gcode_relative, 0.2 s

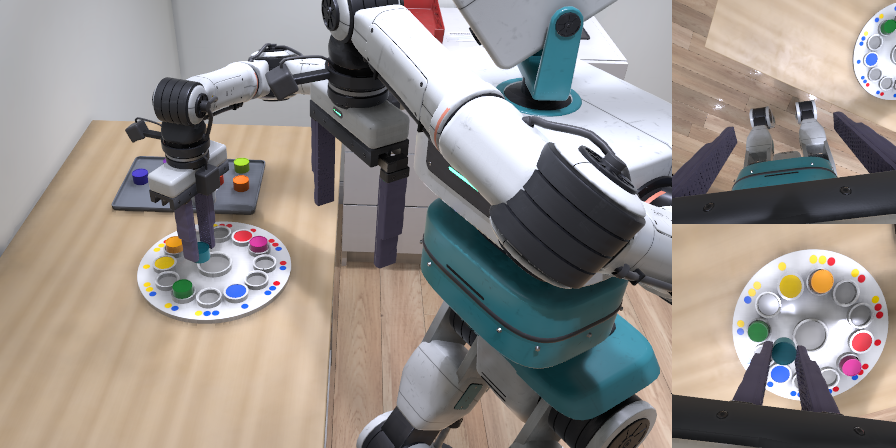R 400 -341 88, 0 0 -100, -87 -50 0, 30. L 304 -30 301, 0 0 -100, 0 -100 0, 128. Base. Camera 660 530 790, -41 -69 -59, -87 50 2

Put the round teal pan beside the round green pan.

T1 G91 G1 X6.6 Y31.9 Z-14.4 A0.0 B0.0 C0.0 S0.4
